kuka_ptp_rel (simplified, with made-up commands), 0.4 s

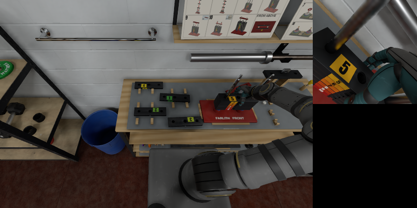R joints 87 45 52 105 -21 17 -33, 452 -287 165, 1 -3 -100, 100 -4 1, 68, tips 13 -1 104, 18 80 105, 3 80 106. Torso joints 589. Base. Head 0 57. Camera 10 157 788, 54 0 -84, 0 -100 0

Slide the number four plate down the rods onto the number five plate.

PTP_REL {A1 9.44, A2 -3.97, A3 6.89, A4 4.63, A5 2.47, A6 2.69, A7 -2.97}
GRIP(68.0)
